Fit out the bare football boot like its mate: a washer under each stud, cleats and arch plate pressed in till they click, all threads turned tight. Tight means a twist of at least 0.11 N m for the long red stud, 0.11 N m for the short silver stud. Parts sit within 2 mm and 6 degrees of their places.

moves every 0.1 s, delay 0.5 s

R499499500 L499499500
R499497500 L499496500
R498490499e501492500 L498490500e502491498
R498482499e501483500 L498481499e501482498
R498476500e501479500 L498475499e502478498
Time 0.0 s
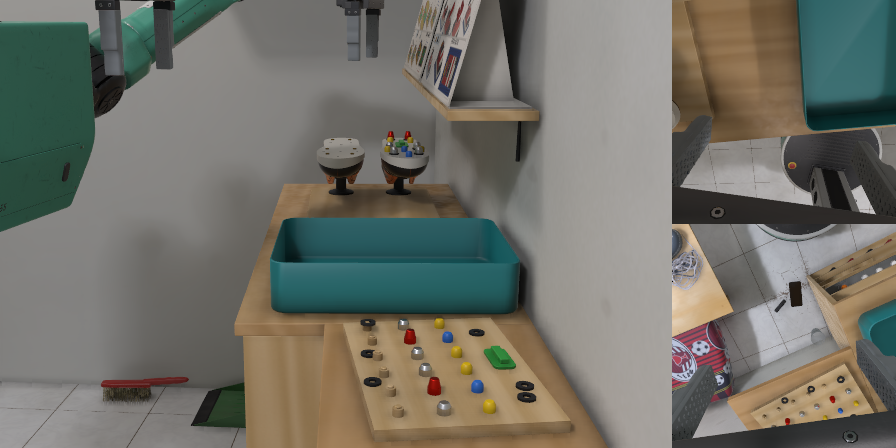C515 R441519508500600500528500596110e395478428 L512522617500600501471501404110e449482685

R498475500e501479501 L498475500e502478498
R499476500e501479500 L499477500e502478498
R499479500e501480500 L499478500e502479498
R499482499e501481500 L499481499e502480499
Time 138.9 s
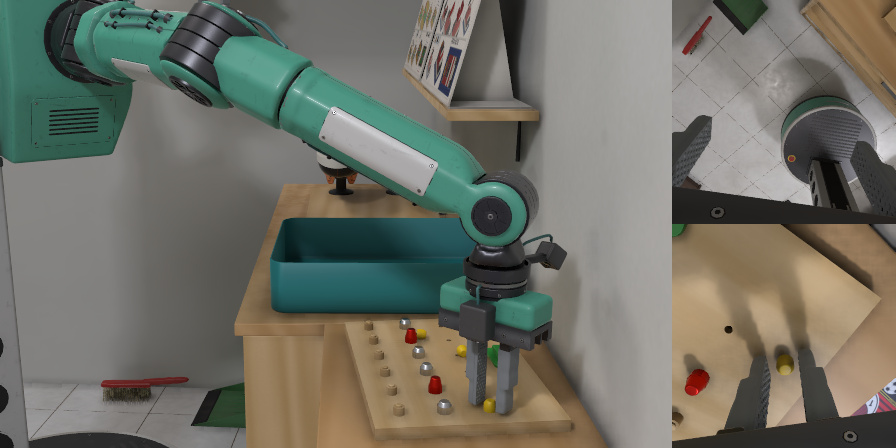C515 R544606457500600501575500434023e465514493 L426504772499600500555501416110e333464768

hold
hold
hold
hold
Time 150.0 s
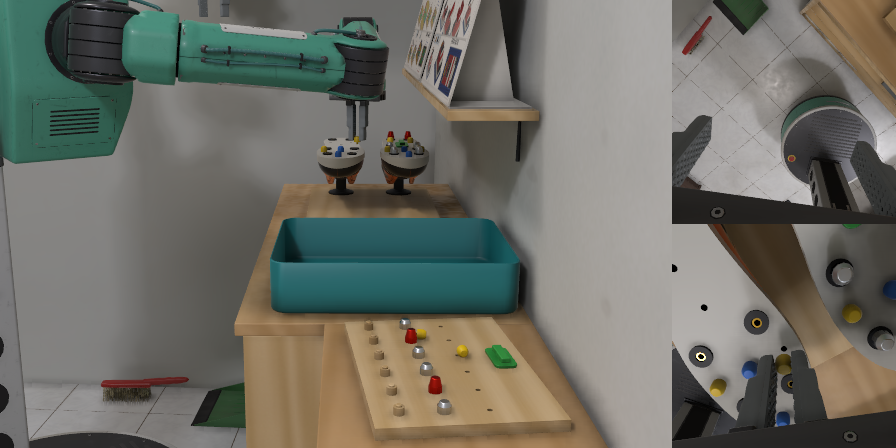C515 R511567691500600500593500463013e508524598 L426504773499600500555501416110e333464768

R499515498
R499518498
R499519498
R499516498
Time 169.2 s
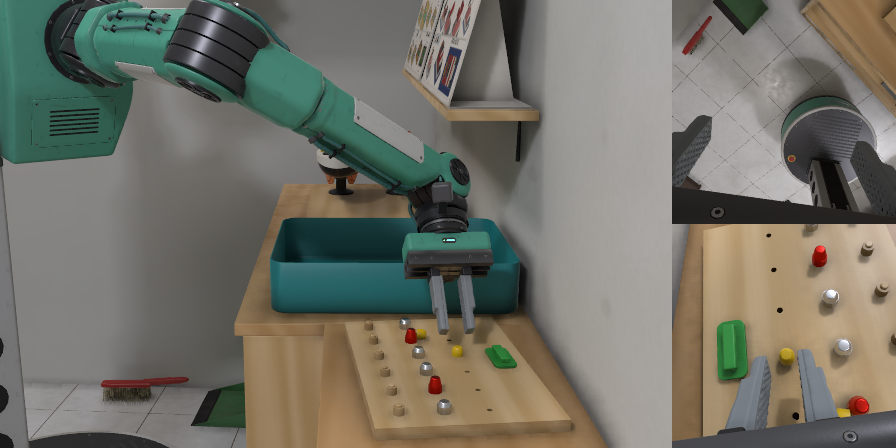C515 R540600496507582442401500488023e460509490 L426504772499600500555501416110e333464768

hold
hold
hold
hold
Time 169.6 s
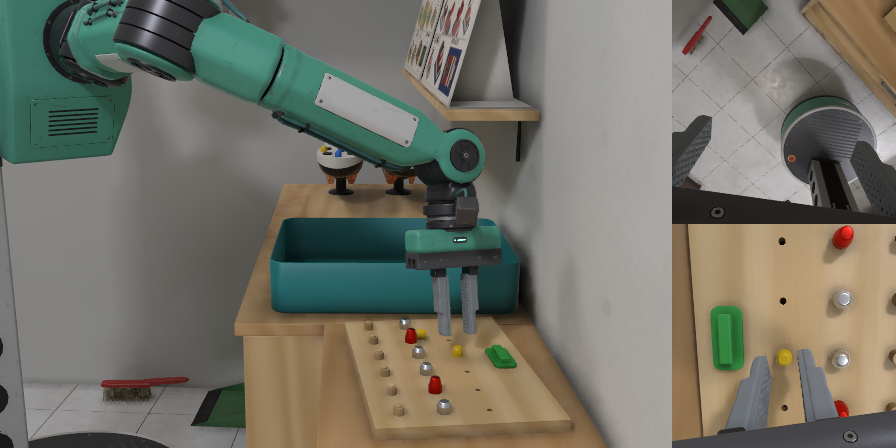C515 R539600494503599489404500471023e454507486 L426504772499600500555501416110e333464768

hold
R499505500
R499510500
R499513500
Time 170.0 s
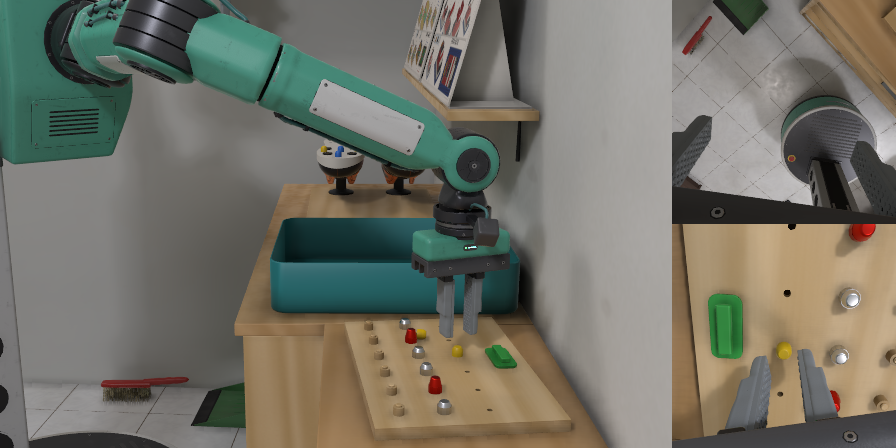C515 R540599494500600501406501467023e454507486 L426504772499600500555501416110e333464768

R499514501
R499508501
hold
hold
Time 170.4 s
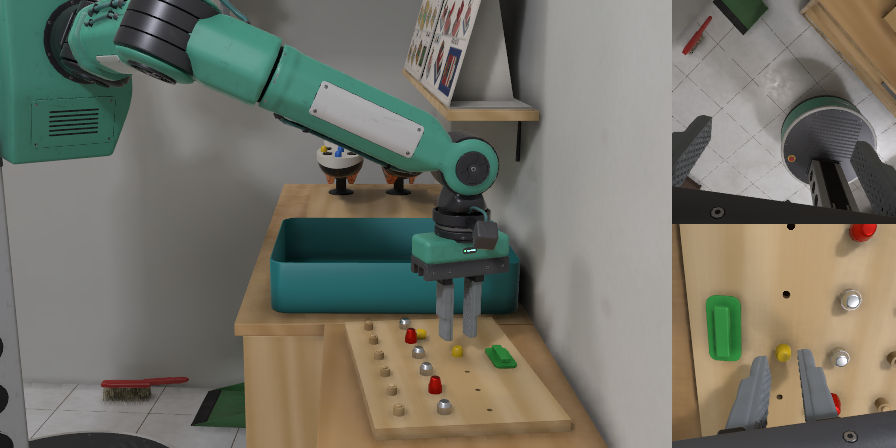C515 R540602494500600501406501467023e455507487 L426504772499600500555501416110e333464768

hold
R499499500500500499478
hold
hold
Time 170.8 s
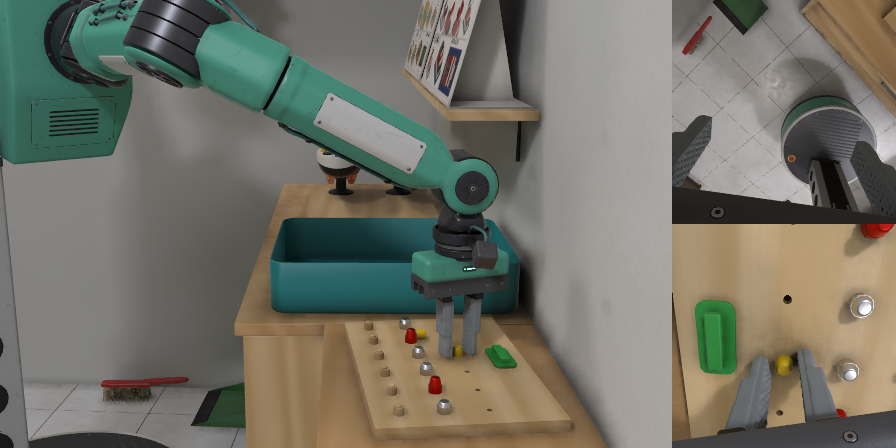C515 R540606494500600501406501467023e456508488 L426504772499600500555501416110e333464768

hold
hold
hold
hold
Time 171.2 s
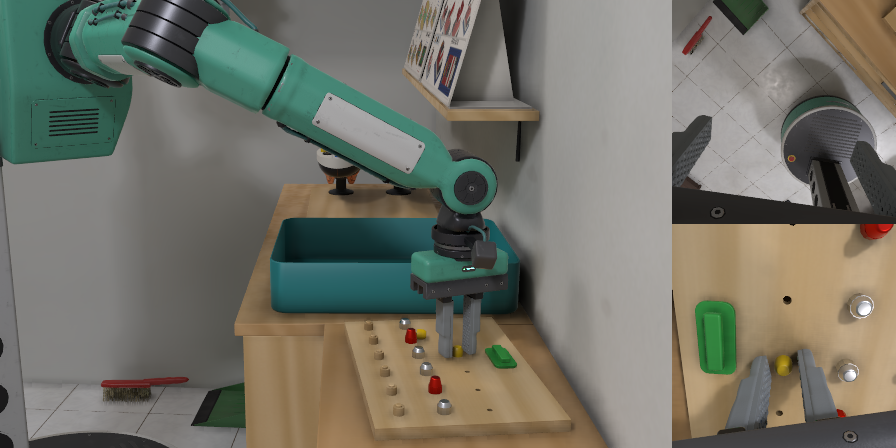C515 R540606494501600501406501467023e456508488 L426504772499600500555501416110e333464768

hold
R498497500
R498494500
R499492500
R499492501
R499492501
R499492501
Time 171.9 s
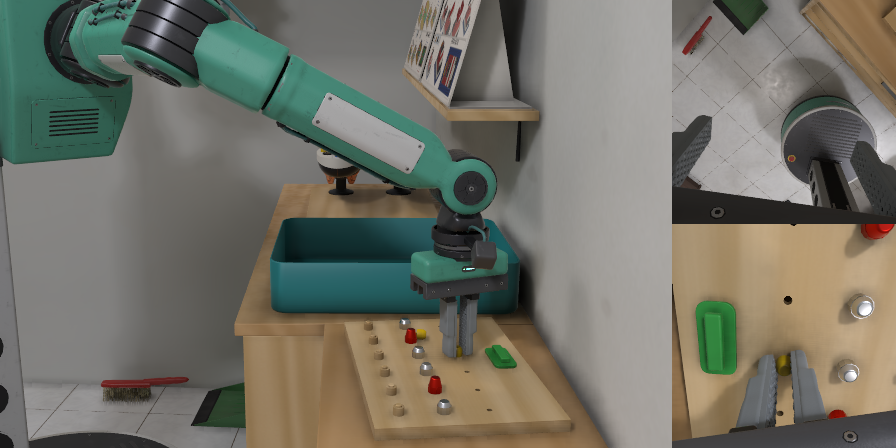C515 R540606494501600501406501467012e456508488 L426504772499600500555501416110e333464768

R499494500
R499497500
hold
hold
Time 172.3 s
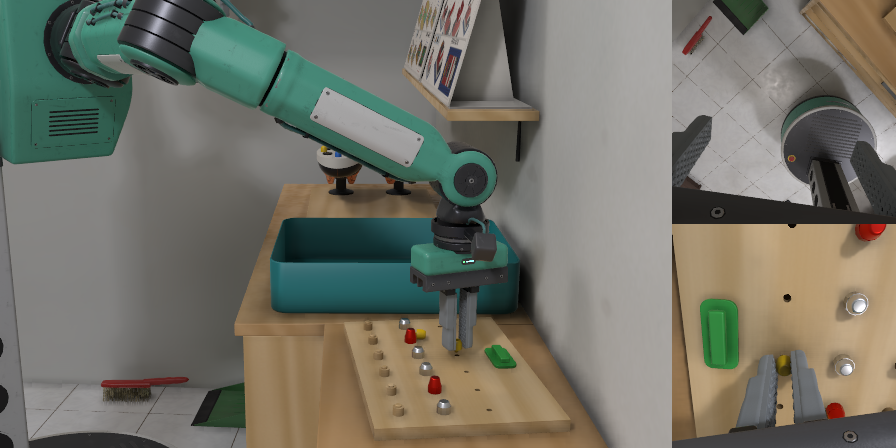C515 R540603494501600501406501467012e455507487 L426504772499600500555501416110e333464768

R499485501
R497471503
R490462511500498500500e484495493
R483459523500496500500
R475461534500495500500
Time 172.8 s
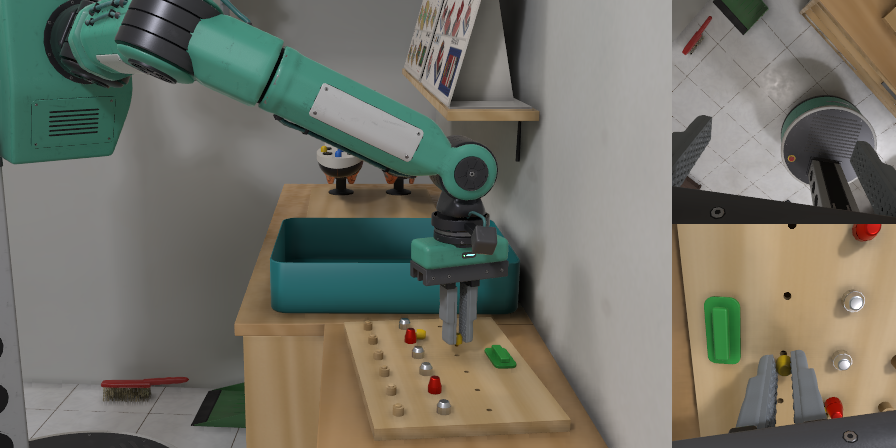C515 R540602494501600501406501467012e454507487 L426504772499600500555501416110e333464768

R470466542501494501500
R467470546501493501500e482494495
R467474548500493501500e485496496
R470477551500493501500e493498498
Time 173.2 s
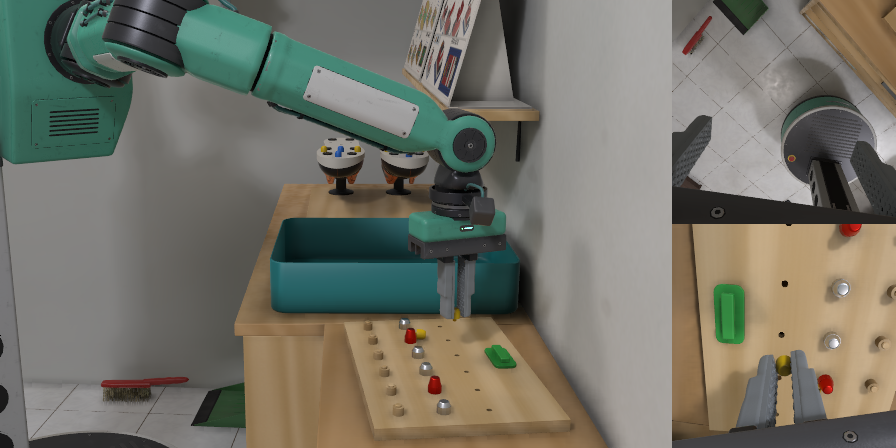C515 R537589498501600501406502465012e447504484 L426504772499600500555501416110e333464768

R473480555501493501500e501500500
R477483558501493500500e511503503
R480486560501493501500e520507505
R483489562501493501500e531513509
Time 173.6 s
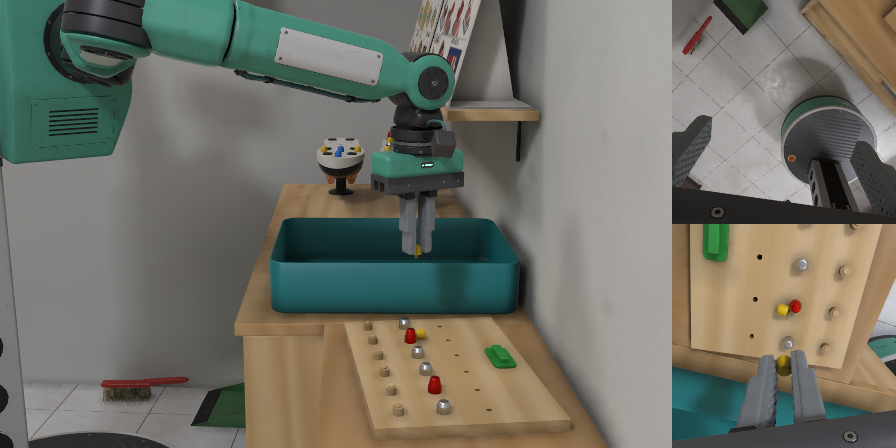C515 R524575516501600500410501456012e438500481 L426504772499600500555501416110e334464768

R486492563501493501500
R490494564501493500500
R492496563500493500500
R493496563500493500500
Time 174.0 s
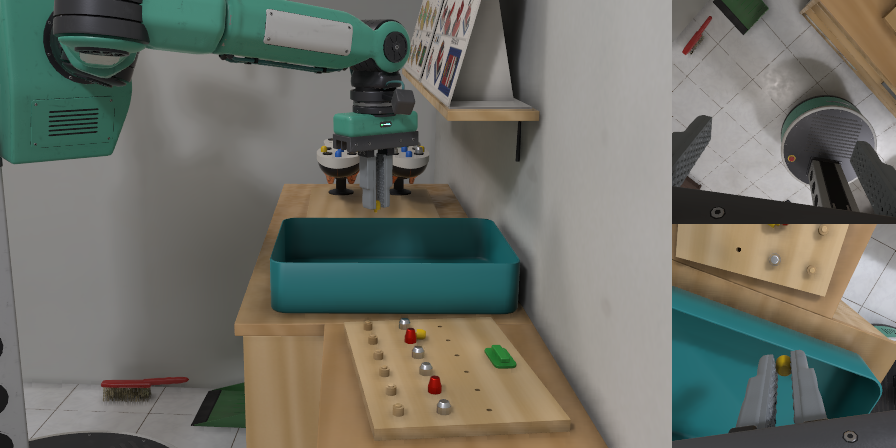C515 R513566540501600500415501447012e441501482 L426504772499600500555501416110e334464768

R494497563501494500500
R495498564501494501500
R495497563500493501500
R495498563500493500500e549519556
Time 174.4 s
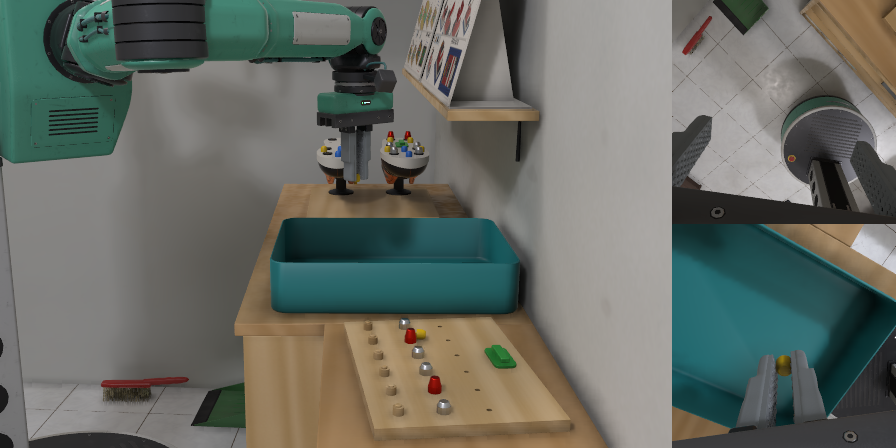C515 R507563568501600500421501438012e460509490 L426504772499600500555501416110e333464768

R495498563501493499500e543515559
R495497563501493500500e538513561
R495498562500493500500e533511564
R495498562500493500500e528508566
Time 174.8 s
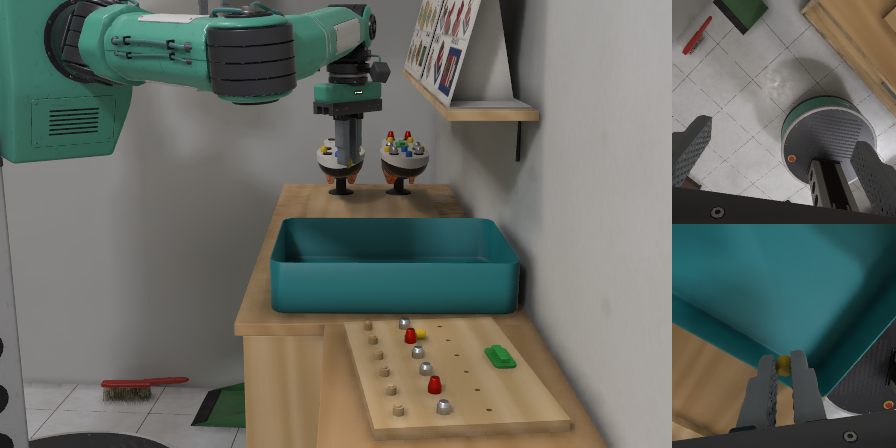C515 R505562596499600500428500430012e484519509 L426504772499600500555501416110e333464768

R495498563501493500500
R495498562501493500500e517499563
R495497562501494499500e513488561
R496497562501494499500
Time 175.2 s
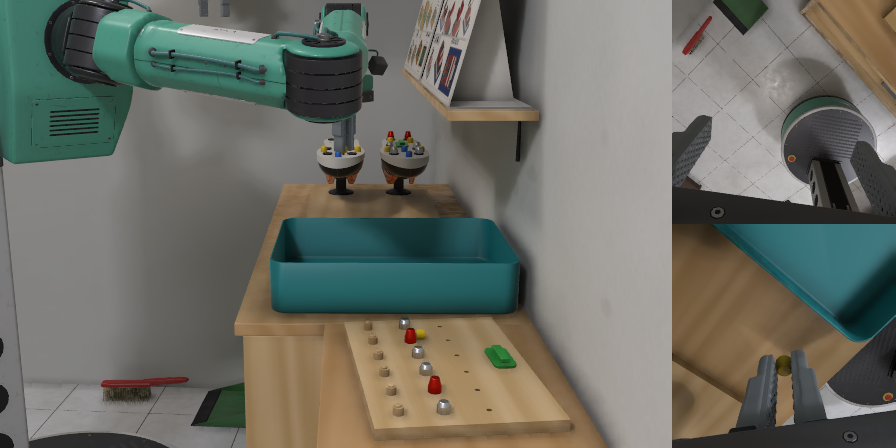C515 R503561621499600500435500424012e498524529 L426504772499600500555501416110e333464768

R496498562501493500500
R496498562501493500500
R496498561501493499500
R497498561501493499500
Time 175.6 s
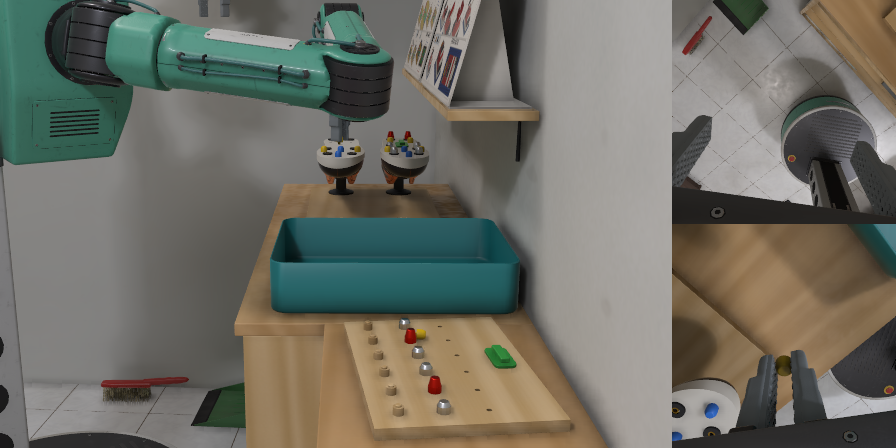C515 R501560652499600500445499417012e510524565 L426504772499600500555501416110e333464768

R497498562501493500500
R497498562501493500500
R497500560501493499500
R498505552501494499500
